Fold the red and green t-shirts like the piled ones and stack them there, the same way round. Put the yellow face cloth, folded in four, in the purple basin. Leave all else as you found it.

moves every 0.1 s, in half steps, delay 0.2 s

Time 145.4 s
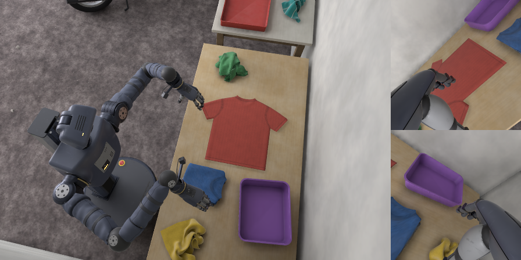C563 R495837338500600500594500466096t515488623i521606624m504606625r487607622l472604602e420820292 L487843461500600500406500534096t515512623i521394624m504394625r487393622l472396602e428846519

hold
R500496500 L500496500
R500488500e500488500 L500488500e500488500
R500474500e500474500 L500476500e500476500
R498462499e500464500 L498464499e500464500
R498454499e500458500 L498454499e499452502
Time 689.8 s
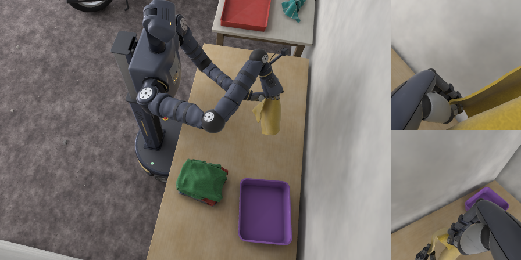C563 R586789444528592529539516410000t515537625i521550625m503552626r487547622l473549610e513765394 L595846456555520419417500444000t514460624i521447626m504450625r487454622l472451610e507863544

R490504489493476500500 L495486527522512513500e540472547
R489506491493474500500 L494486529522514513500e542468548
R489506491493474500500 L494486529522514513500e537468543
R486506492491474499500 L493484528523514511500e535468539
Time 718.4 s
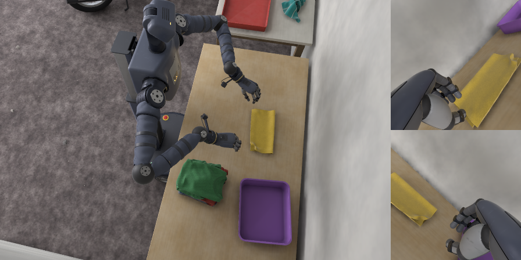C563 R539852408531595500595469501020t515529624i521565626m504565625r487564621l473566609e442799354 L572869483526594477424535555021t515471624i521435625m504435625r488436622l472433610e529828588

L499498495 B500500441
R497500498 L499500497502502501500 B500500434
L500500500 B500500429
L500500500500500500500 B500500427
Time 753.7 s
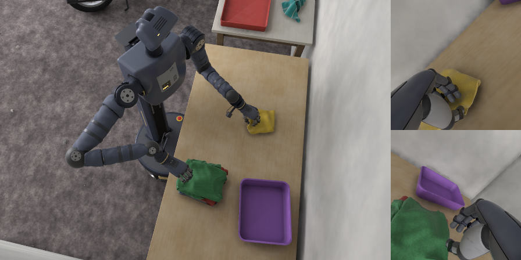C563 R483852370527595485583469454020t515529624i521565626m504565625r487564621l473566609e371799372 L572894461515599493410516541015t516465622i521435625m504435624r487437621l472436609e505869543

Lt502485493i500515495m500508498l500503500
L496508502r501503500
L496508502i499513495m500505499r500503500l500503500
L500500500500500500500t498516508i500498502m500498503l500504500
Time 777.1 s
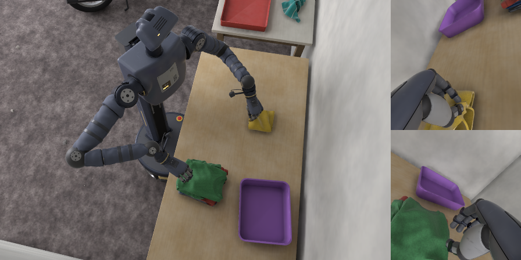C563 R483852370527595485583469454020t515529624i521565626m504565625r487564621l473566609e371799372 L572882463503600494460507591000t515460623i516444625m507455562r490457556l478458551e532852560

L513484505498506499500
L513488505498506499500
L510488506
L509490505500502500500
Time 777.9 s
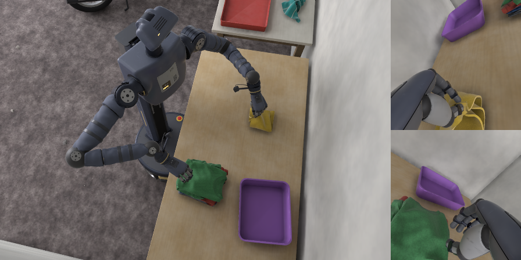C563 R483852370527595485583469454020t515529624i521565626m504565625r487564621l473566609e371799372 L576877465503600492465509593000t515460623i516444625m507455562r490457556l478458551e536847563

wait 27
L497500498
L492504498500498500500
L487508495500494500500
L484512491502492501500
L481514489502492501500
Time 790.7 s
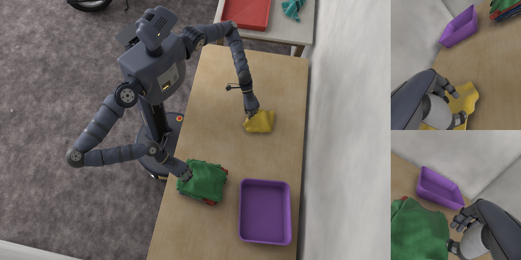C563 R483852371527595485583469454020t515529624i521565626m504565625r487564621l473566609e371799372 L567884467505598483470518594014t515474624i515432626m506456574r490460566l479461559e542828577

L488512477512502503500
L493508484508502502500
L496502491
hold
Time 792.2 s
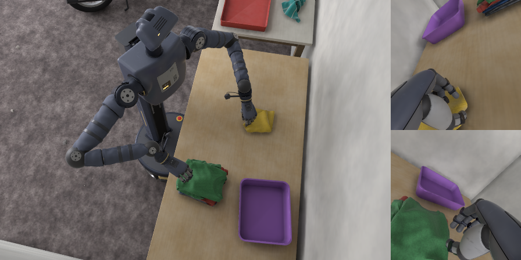C563 R483852370527595485583469454020t515529624i521565626m504565625r487564621l473566609e371799372 L564890460502600495473505596014t515474624i515432626m506456574r490460566l479461559e544838565

L498514499500502500500
L501510498
L501506498
L500504500
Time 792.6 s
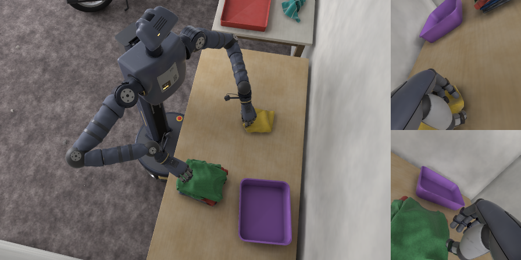C563 R483852370527595485583469454020t515529624i521565626m504565625r487564621l473566609e371799372 L564893460502600495473505596014t515474624i515432626m506456574r490460566l479461559e544840564

hold
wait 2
Lt500496500i500506500
hold
Lt500496500i500506500
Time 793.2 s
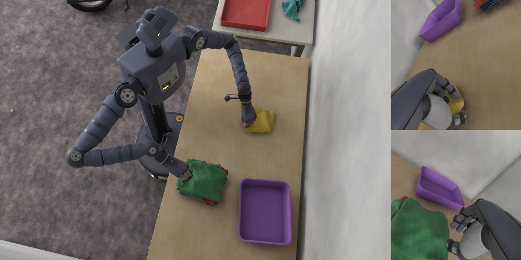C563 R483852370527595485583469454020t515529624i521565626m504565625r487564621l473566609e371799372 L564894460502600495473505596014t515474624i515432626m506456574r490460566l479461559e543840564

Lt500496500i501506500
Lt500496500i501506500
Lt500496500i501506500
Lt500496500i501506500
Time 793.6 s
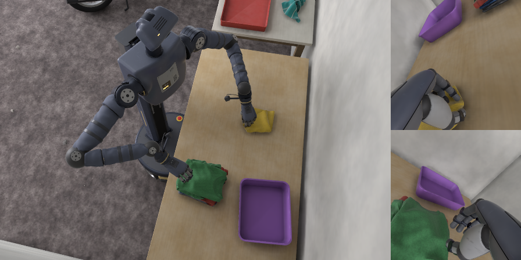C563 R483852370527595485583469454020t515529624i521565626m504565625r487564621l473566609e371799372 L564894460502600495473505596006t515469624i515439626m506456574r490460566l479461559e543840564

Lt500496500i501506499
Lt500496500i501507499
Lt500495500i501507498
Lt499494500
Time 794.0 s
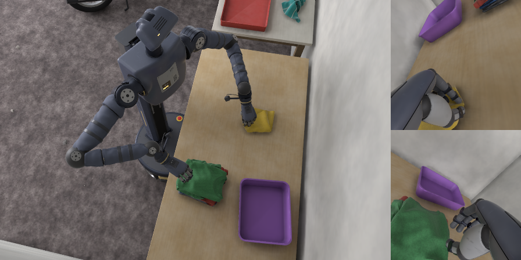C563 R483852370527595485583469454020t515529624i521565626m504565625r487564621l473566609e371799372 L564894460502600495473505596000t515465624i517446626m506456574r490460566l479461559e543840564

Lt499493499
Lt501490497i501510497
Lt503477491i504523490m500500497r500500497l500500498
Lt505465483i507534481
Lt506463481i508536479m500500497l501500497
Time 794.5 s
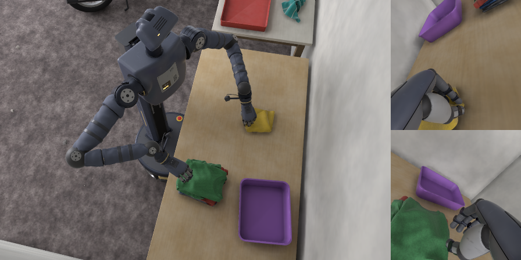C563 R483852370527595485583469454020t515529624i521565626m504565625r487564621l473566609e371799372 L564894460502600495473505596000t514463625i517447626m506456574r490460566l479461559e543840564

Lm500500497r500500497
Lm500500497l501500498
Lm500500497r500500497l500500498
Lm500500497r499500497l500500498
Lm500500497l500500498
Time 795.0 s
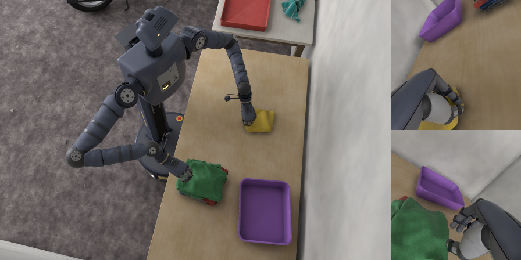C563 R483852370527595485583469454020t515529624i521565626m504565625r487564621l473566609e371799372 L564894460502600495473505596000t514462625i517448626m506456569r491460562l480461556e543840564

Lm500500497r500499497l500499498
Lm500500497l500499498
Lr500499498
Lm500499498r499499499l500499499
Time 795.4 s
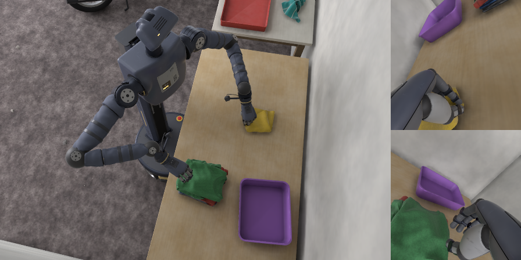C563 R483852370527595485583469454020t515529624i521565626m504565625r487564621l473566609e371799372 L564894460502600495473505596000t514462625i517448626m506456565r490459558l479460553e543840564

Lr499499499l500499499
hold
Lr500499499l500499499
Lr500499499
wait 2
L500496500r500499500
L502492501
L505488503499502502500
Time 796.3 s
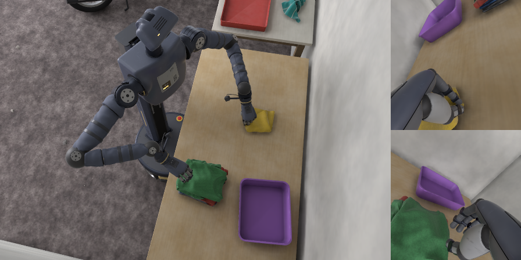C563 R483852370527595485583469454020t515529624i521565626m504565625r487564621l473566609e371799372 L564894460502600495473505596000t514462625i517448626m506455563r490457556l478458551e543840564

L505484503
L507480504500502500500
L507478504500502500500
L509478505498502499500
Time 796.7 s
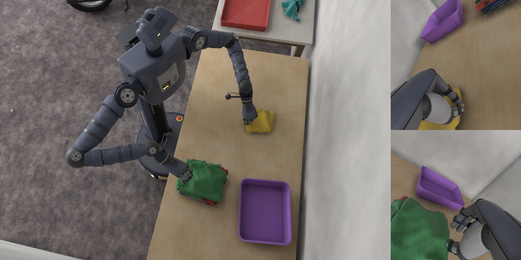C563 R483852370527595485583469454020t515529624i521565626m504565625r487564621l473566609e371799372 L565891460501600495474506597000t514462625i517448626m506455563r490457556l478458551e545838565

L507478504497502501500
L507480504499502502500
L507482504500502500500
L506486501500502500500
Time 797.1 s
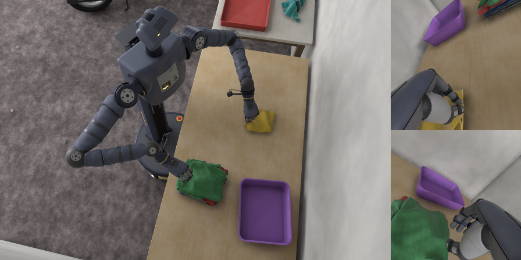C563 R483852370527595485583469454020t515529624i521565626m504565625r487564621l473566609e371799372 L566886461501600494476506597000t514462625i517448626m506455563r490457556l478458551e546835566

L503490502
hold
hold
hold
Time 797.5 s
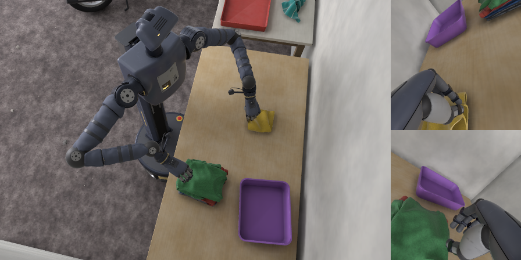C563 R483852370527595485583469454020t515529624i521565626m504565625r487564621l473566609e371799372 L567884462501600494477506597000t514462625i517448626m506455563r490457556l478458551e548833567

hold
L502498501
L505496503498502499500
L509492505
L510490506500502500500
L514488508500502500500
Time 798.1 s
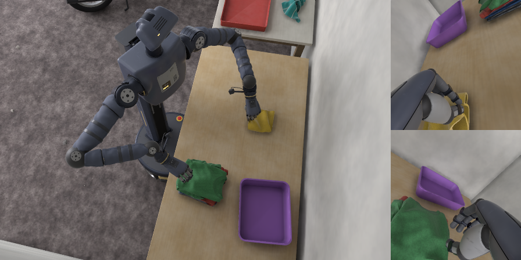C563 R483852370527595485583469454020t515529624i521565626m504565625r487564621l473566609e371799372 L568883462501600493478507597000t514462625i517448626m506455563r490457556l478458551e548832567

L516486509498504499500
L516484509
L517486507498502499500
L517488507498502499500
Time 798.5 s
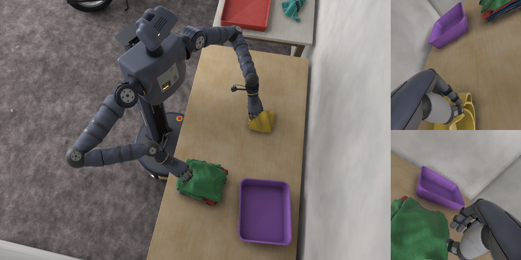C563 R483852370527595485583469454020t515529624i521565626m504565625r487564621l473566609e371799372 L571881464501600493479508598000t514462625i517448626m506455563r490457556l478458551e549829569

L512488507498504499500
L509492505
L507494504
hold
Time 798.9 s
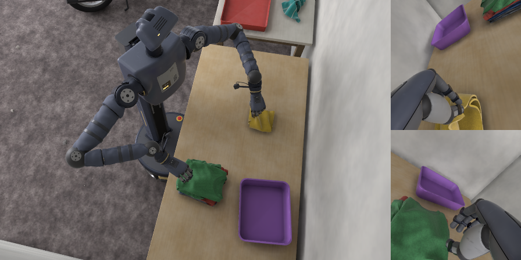C563 R483852370527595485583469454020t515529624i521565626m504565625r487564621l473566609e371799372 L574878465502600491482509598000t514462625i516448626m506455563r490457556l478458551e550826570

hold
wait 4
L497500501
hold
L500500500
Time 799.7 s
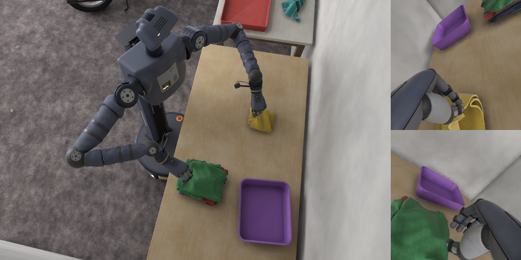C563 R483852370527595485583469454020t515529624i521565626m504565625r487564621l473566609e371799372 L575877466502600491482509598000t514462625i516448626m506455563r490457556l478458551e550825570

hold
hold
L498502503500504500500
L497502505500506500500
L497504510499508502500
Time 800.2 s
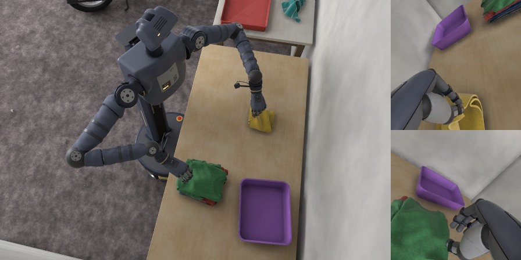C563 R483852370527595485583469454020t515529624i521565626m504565625r487564621l473566609e371799372 L575877466502600491482509598000t514462625i516448626m506455563r490457556l478458551e550825570

L496506511497512501500
L496508514497514501500
L495508516497514501500
L495510516496514500500
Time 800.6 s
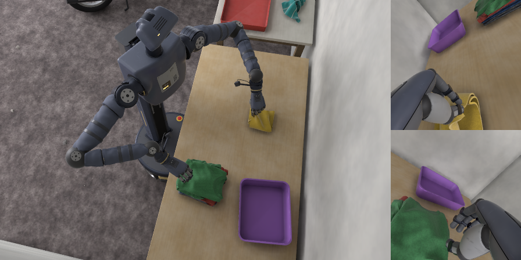C563 R483852370527595485583469454020t515529624i521565626m504565625r487564621l473566609e371799372 L574878467501599490489510599000t514462625i516448626m506455563r490457556l478458551e550823572

L496510511496514500500
L497510510497514501500
L498512511497512501500
L498514511496512500500
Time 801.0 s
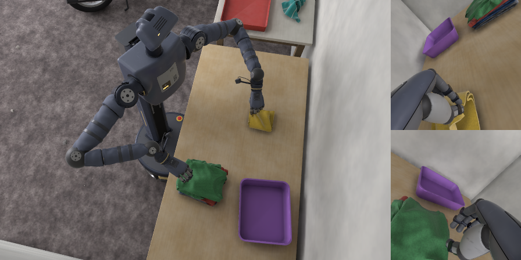C563 R483852371527595485583469454020t515529624i521565626m504565625r487564621l473566609e371799372 L573880470500599487499513599000t514462625i516448626m506455563r490457556l478458551e549821574

L499514509496512500500
L499514509495512501500
L500514507495510501500
L499516506495508501500
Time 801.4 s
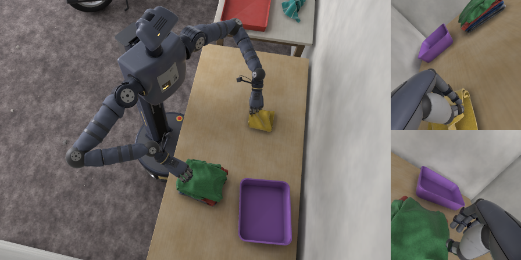C563 R483852370527595485583469454020t515529624i521565626m504565625r487564621l473566609e371799372 L573883472499599485508516598000t515461625i517448626m506455563r490457556l478458551e549821574

L501514505496508500500
L500512504497506501500t505466482
L501508503497504501500
Li508538478
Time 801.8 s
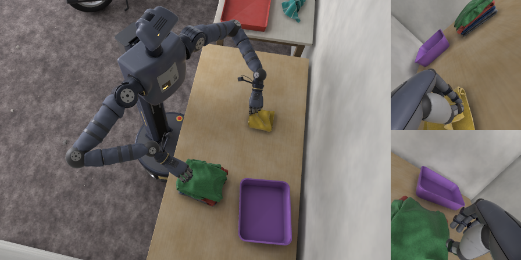C563 R483852370527595485583469454020t515529624i521565626m504565625r487564621l473566609e371799372 L572887474496598480516520597000t515460624i516447626m506455563r490457556l478458551e547824574

hold
hold
hold
hold
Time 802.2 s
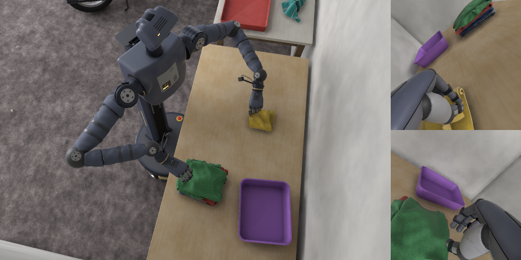C563 R483852370527595485583469454020t515529624i521565626m504565625r487564621l473566609e371799372 L572887474496598480517521596000t516459624i516447626m506455563r490457556l478458551e547825574

L502500501
hold
hold
hold
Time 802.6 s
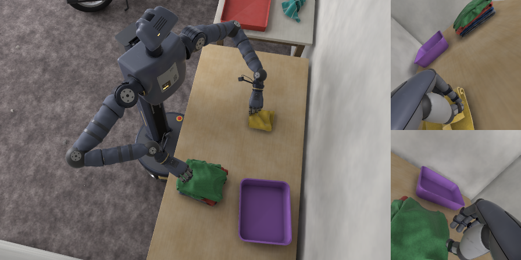C563 R483852370527595485583469454020t515529624i521565626m504565625r487564621l473566609e371799372 L572887474496598480517521596000t516458624i516446626m506455563r490457556l478458551e547825574

hold
L499502502
L498504503498500499500
L498504503
L497506505497502501500
L496508507497502501500
L496508507
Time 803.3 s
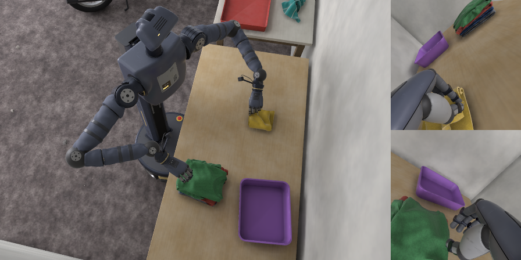C563 R483852370527595485583469454020t515529624i521565626m504565625r487564621l473566609e371799372 L572888474496598479517522596000t516458624i516446626m506455563r490457556l478458551e546825575

L497506505498500499500
L498504503
L499502502497500501500
hold
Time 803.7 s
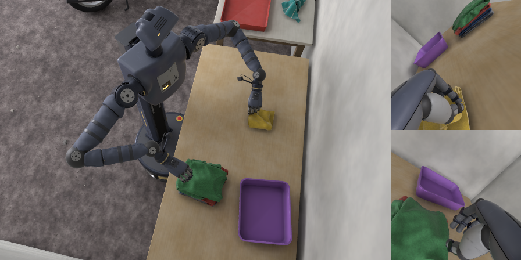C563 R483852370527595485583469454020t515529624i521565626m504565625r487564621l473566609e371799372 L572889476496597477518523596000t516458624i516446626m506455563r490457556l478458551e545825576

hold
hold
L498500499t503472485i507534481m500500501r500500501l500501501
L499500497t501487494i503517492m500501505r500501502l501502502
L499500497t500506499i500496498m500501509r500501505l500501505
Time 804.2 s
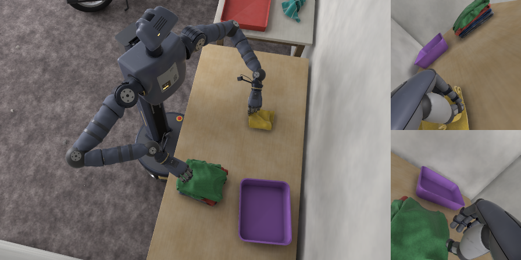C563 R483852370527595485583469454020t515529624i521565626m504565625r487564621l473566609e371799372 L572890476496597476518524595000t516458624i516446626m506455563r490457556l478458551e545826576

L499500497t499513501i498487500m500499508r500502505l501501505
L498498496t499515502i499489499m500500506l500501504
L498498496m500501503r500500502l500500502
L499498497t500504501i500498500m500501501r500500502l500500502
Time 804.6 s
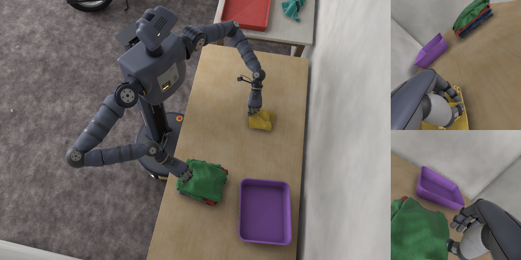C563 R483852370527595485583469454020t515529624i521565626m504565625r487564621l473566609e371799372 L571890475496597476518524595000t516461623i516443625m506456570r490458559l478460554e545826576

L500498496t500499500m500500501r500500502
Lt500499500i500501500r500500502
Lr500500502l501500501
hold
